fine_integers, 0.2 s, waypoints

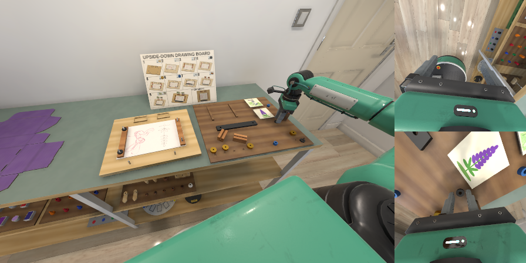R 450 -639 33, -1 0 -100, 78 -62 0, 29. L 200 602 44, 0 -1 -100, 98 -19 0, 110. Base. Head -23 46. Camera 126 -32 486, 64 -27 -72, -39 -92 0
45047,-63869,3347,-28281,-13655,95,2936,19960,60164,4445,24149,19942,-129,11000,0,0,0,-4039,7972

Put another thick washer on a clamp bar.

45037,-63844,2259,-28289,-13658,69,2936,19950,60177,4440,24153,19946,-128,11000,0,-4,-3,-4031,7972
